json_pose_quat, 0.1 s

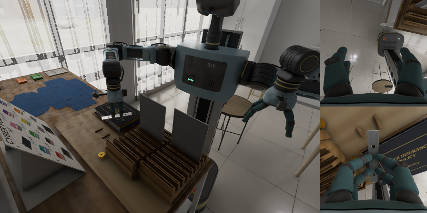R 407 -285 107, 0 0 -100, -61 -79 0, 5, tips 18 -11 130, 19 11 130, -19 11 129, -19 -11 130. L 273 298 234, 0 0 -100, 0 -100 0, 112, tips 19 66 131, 19 -66 131, -19 -66 131, -19 66 131. Base. Camera 854 209 576, -72 -42 -55, -53 85 5
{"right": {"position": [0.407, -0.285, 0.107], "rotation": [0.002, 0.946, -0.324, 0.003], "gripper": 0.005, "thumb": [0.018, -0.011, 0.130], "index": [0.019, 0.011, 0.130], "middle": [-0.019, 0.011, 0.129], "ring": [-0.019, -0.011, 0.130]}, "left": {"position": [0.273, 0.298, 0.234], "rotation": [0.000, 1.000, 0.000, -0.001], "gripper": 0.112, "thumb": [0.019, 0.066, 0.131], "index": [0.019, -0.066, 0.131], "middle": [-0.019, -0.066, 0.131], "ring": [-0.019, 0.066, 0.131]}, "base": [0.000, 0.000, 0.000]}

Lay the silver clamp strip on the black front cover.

{"right": {"position": [0.381, -0.269, 0.108], "rotation": [-0.001, 0.981, -0.193, -0.001], "gripper": 0.000, "thumb": [0.018, -0.002, 0.126], "index": [0.019, -0.004, 0.123], "middle": [-0.019, -0.003, 0.122], "ring": [-0.019, 0.003, 0.123]}}
